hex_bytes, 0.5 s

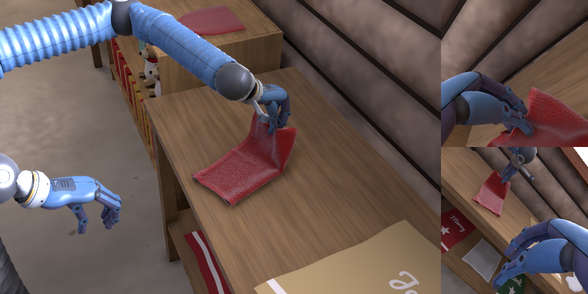R -254 747 625, 16 98 7, 89 -18 41, 35, tips 15 16 144, 23 66 143, 6 66 142, -10 68 138. L 147 811 1006, 15 98 11, -78 18 -60, 5, tips 15 -24 144, 23 -45 143, 7 -44 143, -11 -42 138. Camera 1710, 0 66 75, 100 0 0

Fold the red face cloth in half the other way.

802806803800800800B26800800800800800800800800800800800800838CF5636BCD81E838FFF7FC7F08007FE80C7FF800800800800800800
